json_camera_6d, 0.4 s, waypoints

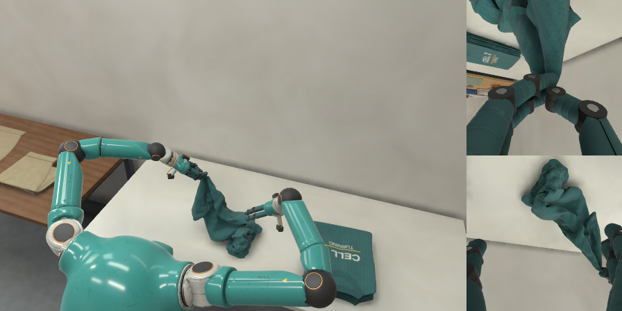R 126 216 1364, -22 34 91, -97 5 -25, 126, tips 0 -75 146, 12 74 147, -12 74 147. L -128 80 1555, 73 41 56, -27 -58 77, 0, tips 0 -3 142, 12 6 143, -12 0 146. Base. Camera 1319, 2 -80 -60
{"right": {"position": [0.126, 0.216, 1.364], "rotation": [0.128, 0.939, -0.321, -0.967, 0.047, -0.249], "gripper": 0.126, "thumb": [0.000, -0.075, 0.146], "index": [0.012, 0.074, 0.147], "middle": [-0.012, 0.074, 0.147]}, "left": {"position": [-0.128, 0.080, 1.555], "rotation": [-0.635, 0.707, 0.313, -0.266, -0.580, 0.770], "gripper": 0.000, "thumb": [0.000, -0.003, 0.142], "index": [0.012, 0.006, 0.143], "middle": [-0.012, 0.000, 0.146]}, "base": [0.000, 0.000, 0.000]}

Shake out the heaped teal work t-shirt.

{"right": {"position": [0.125, 0.216, 1.364], "rotation": [0.128, 0.939, -0.321, -0.967, 0.047, -0.249], "gripper": 0.126, "thumb": [0.000, -0.075, 0.146], "index": [0.012, 0.074, 0.147], "middle": [-0.012, 0.074, 0.147]}, "left": {"position": [-0.128, 0.081, 1.555], "rotation": [-0.634, 0.707, 0.313, -0.266, -0.580, 0.770], "gripper": 0.000, "thumb": [0.000, -0.022, 0.129], "index": [0.012, 0.021, 0.134], "middle": [-0.012, 0.019, 0.134]}, "base": [0.000, 0.000, 0.000]}
